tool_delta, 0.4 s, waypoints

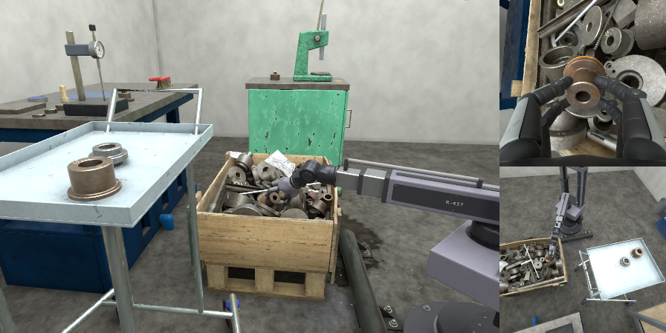R 105 634 1254, -50 70 50, 81 58 -1, 30, tips 20 -21 145, 18 25 146, -18 27 146, -18 -26 146. Camera 868, 0 36 93, 100 1 0

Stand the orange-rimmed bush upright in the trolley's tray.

R541440430504502500485t499520491i501465483m501463483r501536483
